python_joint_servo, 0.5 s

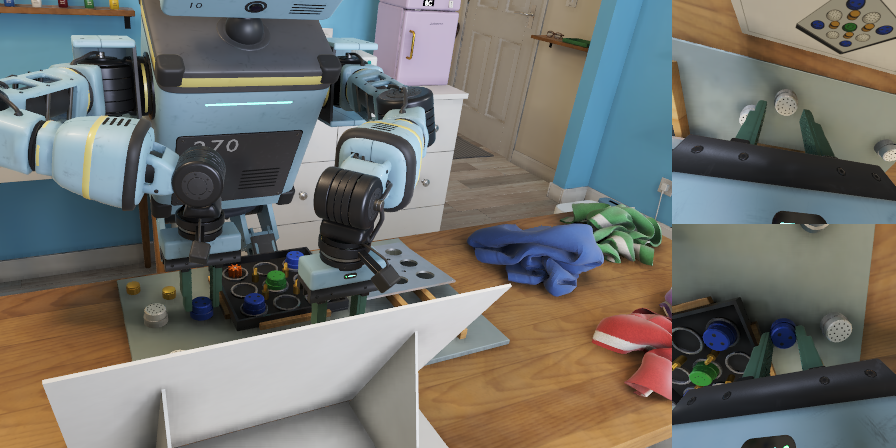R joints 127 39 -103 113 -89 81 -108, 467 -162 41, -1 -1 -100, 1 -100 1, 31. L joints 125 -3 -102 47 100 -84 50, 630 -4 61, 1 0 -100, 1 -100 0, 45. Torso joints 349. Base. Camera 1213 -309 557, -80 40 -44, 41 91 8
right.servo_j([2.217, 0.682, -1.794, 1.965, -1.556, 1.410, -1.879])
right.gripper.move(0.031)
left.servo_j([2.180, -0.047, -1.775, 0.826, 1.750, -1.461, 0.866])
left.gripper.move(0.045)
torso.move(0.349)
base.move(0.000, 0.000, 0.000)

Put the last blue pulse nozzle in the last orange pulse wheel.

right.servo_j([2.290, 0.592, -1.745, 2.121, -1.481, 1.447, -1.642])
right.gripper.move(0.020)
left.servo_j([2.180, -0.047, -1.775, 0.824, 1.750, -1.461, 0.865])
